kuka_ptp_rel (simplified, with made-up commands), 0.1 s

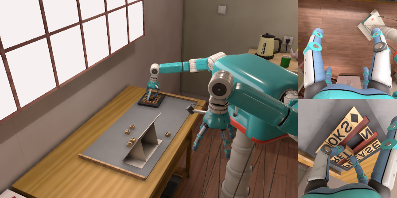R joints -18 63 19 74 65 -76 14, 229 -741 55, 9 -7 -99, 73 -67 12, 22, tips 0 -19 123, 99 0 106, 0 17 123, -98 0 106. L joints 94 68 -59 88 -74 112 -45, 464 318 461, 0 0 -100, 0 -100 0, 126, tips 0 73 123, 73 0 123, 0 -73 123, -73 0 123. Torso joints 528. Base. Camera 941 907 1043, -33 -80 -49, -92 39 -2

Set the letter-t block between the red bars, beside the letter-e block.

R: PTP_REL {A1 -0.41, A2 -0.10, A3 0.17, A4 0.39, A5 0.01, A6 0.08, A7 0.13}
R: GRIP(7.9)
L: PTP_REL {A1 -0.01, A2 0.05, A3 0.02, A4 0.08, A5 0.03, A6 0.00, A7 0.03}
